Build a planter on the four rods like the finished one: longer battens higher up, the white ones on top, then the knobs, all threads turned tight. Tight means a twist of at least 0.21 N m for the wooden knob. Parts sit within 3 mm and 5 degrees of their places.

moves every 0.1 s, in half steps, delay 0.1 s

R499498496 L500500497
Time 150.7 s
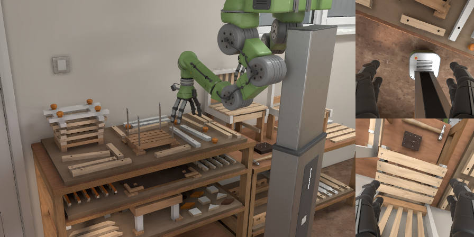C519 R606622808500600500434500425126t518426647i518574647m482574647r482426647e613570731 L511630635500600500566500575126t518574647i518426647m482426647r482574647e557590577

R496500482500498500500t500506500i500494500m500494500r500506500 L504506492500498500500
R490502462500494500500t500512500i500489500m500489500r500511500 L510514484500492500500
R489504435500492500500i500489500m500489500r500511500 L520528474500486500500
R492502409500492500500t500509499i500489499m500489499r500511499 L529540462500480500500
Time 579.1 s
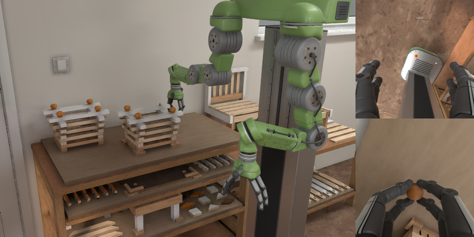C519 R497664756500600501593500463005t519490645i518511646m482511646r482491646e528592687 L560670529500600500423500563126t518574647i518426647m482426647r482574647e626624565

R488430444498462500500
R486432444498462498500
R486434444498462498500
R486434442498462500500
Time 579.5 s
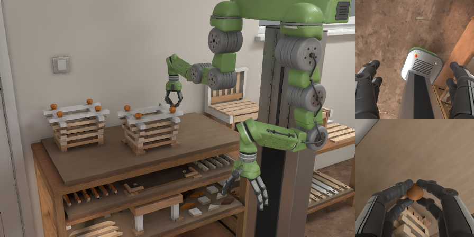C519 R494649745500600501599500490005t519490645i518511646m482511646r482491646e530589677 L560670529500600500423500563126t518574647i518426647m482426647r482574647e626624565

R488436442498462500500
R488442442498462500500e505480466
R488452442498462498500e503494470
R486462442498462498500e503506470 Le500500500
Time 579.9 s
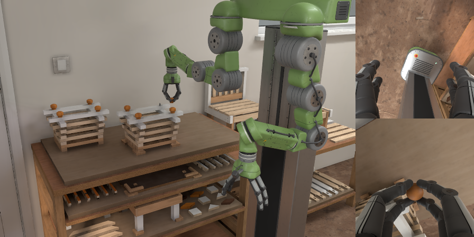C519 R492637734499600501599500514005t519490645i518511646m482511646r482491646e532584668 L560670529500600500423500563126t518574647i518426647m482426647r482574647e626624565

R486474444498462500500e503508472
R486482444498462500500e505512472 Le500498500
R488488442498460500500e505514472
R488492444498462500500e507516472 Le500500500
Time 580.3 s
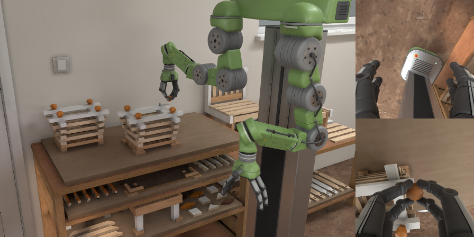C519 R488631721500600501590500544005t519490645i518511646m482511646r482491646e533586661 L560670529500600500423500563126t518574647i518426647m482426647r482574647e626624565

R488494444498464500500e507512472
R488496446500464500500e507510474 Le500498500
R491498454500470500500e505508478
R495498468498478498500e504506486
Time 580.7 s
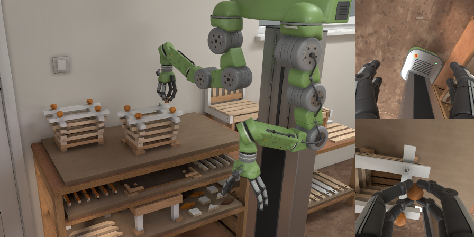C519 R486630709499600501574500567005t519490645i518511646m482511646r482491646e535589654 L560670529500600500423500563126t518574647i518426647m482426647r482574647e626624565

R497498482e500506496 Le500500500
Ri501489496m501490496r501511496e500502500
R500498500500500500500i501489496m501490496r501511496
R502500500i501488496m501490496r501511496
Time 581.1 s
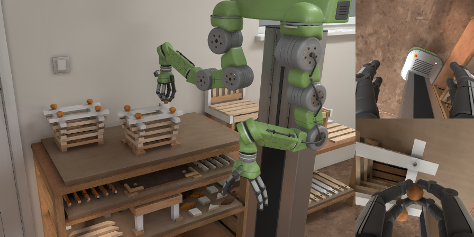C519 R485630706500600500569500572005t519490645i518511646m482511646r482491646e535590652 L560670529500600500423500563126t518574647i518426647m482426647r482574647e626624565

R500500502i501488495m501490496r501511495
R486500514i501488495m501490496r501511495
R473498527i501488495m501490496r501511495
R465500533i501488495m501490496r501511495
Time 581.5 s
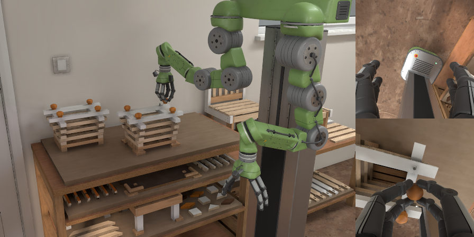C519 R484630707500600500569500572005t519490645i518511646m482510646r482491646e534590654 L560670529500600500423500563126t518574647i518426647m482426647r482574647e626624565

R467500533i501488495m501490496r501511495
R477500523i502488495m502490496r502511495
R488500512i502488495m502490496r502511495
R496504502i502488495m502490496r502511495e498498502
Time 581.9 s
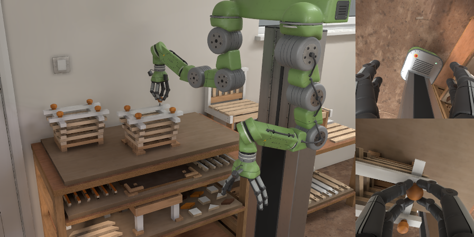C519 R477630714501600500569500572005t519490645i518511646m482510646r482491646e527589660 L560670529500600500423500563126t518574647i518426647m482426647r482574647e626624565

R502508498i502488495m502490496r502511495e504500496
R502510498i502488495m502490496r502511495e504504496
R502512500t498506498i502488495m502490496r502511495
R502512500i502488495m502490496r502511495
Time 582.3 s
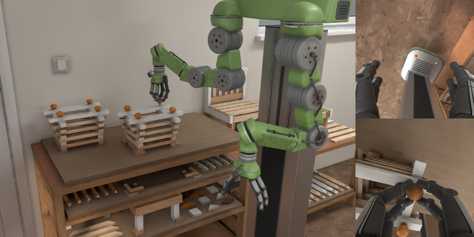C519 R476632714500600500569500572005t519490645i518511646m482511646r482490646e527589660 L560670529500600500423500563126t518574647i518426647m482426647r482574647e626624565

R502510498i502488495m502490496r502512495
Rt499507497i502488495m502490496r502512495
R500500498500500502500i502488495m502490496r502512495
Ri502488495m502490496r502512495
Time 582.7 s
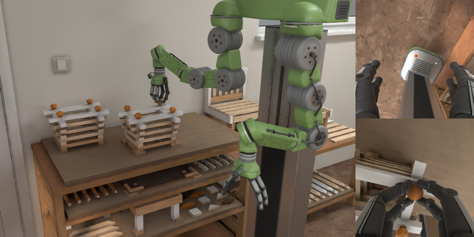C519 R476634714500600500569500572006t518490646i518511646m482511646r482490646e528591660 L560670529500600500423500563126t518574647i518426647m482426647r482574647e626624565

Ri502488495m502490496r502511495
R500500498500506500500t499508496i502486493m502487494r502514494
R500500498500534500500t499510495i502484492m502485493r502516492
R500498498500564500500i502484492m502485493r502516492
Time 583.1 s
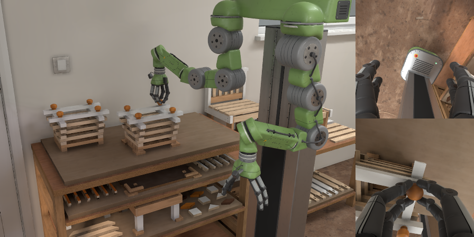C519 R476634714499600500573500569005t519490646i518511646m482511646r482491646e528591660 L560670529500600500423500563126t518574647i518426647m482426647r482574647e626624565

R500498498500588500500i502484492m502485493r502516492
R502498498500600500500i502484493m502485493r502515493
R502498498500604500500i502484493m502485493r502515493e498506502
R502498498500606500500i502484493m502485493r502515493e500498500
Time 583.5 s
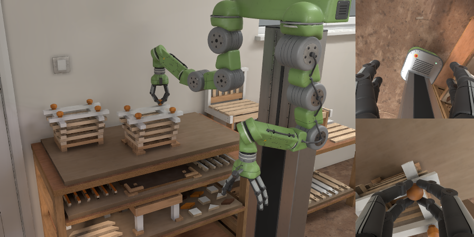C519 R476634714500600500600500509005t519490645i518511646m482511645r482491646e527594661 L560670529500600500423500563126t518574647i518426647m482426647r482574647e626624565

R502498498500606500500i502484493m502485493r502515493e500496500
R502498498500608500500i502484493m502485494r502515493e498498500
R502498498500608500500i502484493m502485494r502515493
R500498498500606500500i502484493m502485494r502515493e498502500
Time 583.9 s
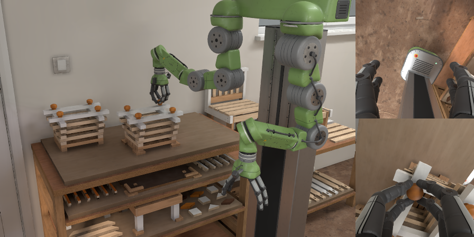C519 R476634715500600500576500435005t519490645i518511646m482511645r482491646e527594661 L560670529500600500423500563126t518574647i518426647m482426647r482574647e626623565

R500498498500606500500i502484493m502485493r502516493e498496500
R502498498500606500500i502484493m502485493r502515493e500496500
R500498498500606500500i502484493m502485493r502516493e498500500
R500498498500606498500i502484493m502486494r502516493e498500500
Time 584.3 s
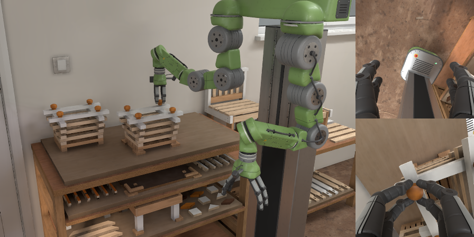C519 R476635715500600500507500400005t519490645i518511646m482510646r482491646e527594661 L560670529500600500423500563126t518574647i518426647m482426647r482574647e626623565

R500498498500606500500i502484493m502486494r502516493e498498500
R500498498500608500500i502485493m502486494r502516493e500498500
R500498498500606500500i502485493m502486494r502516493e500500500
R500498498500606500500i502485492m502486493r502516492e500500500
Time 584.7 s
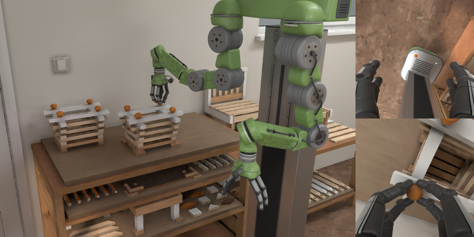C519 R476635715500600500441500419005t519490646i518510646m482510646r482491646e527594661 L560670529500600500423500563126t518574647i518426647m482426647r482574647e627623565

R500498498500606500500i502485492m502486493r502516492e500500500
R500498498500608500500i502485493m502486493r502516492e500500500
R500498498500606500500i502485493m502486493r502516492e500500500
R500498498500606500500i502485494m502486494r502516493e500500500
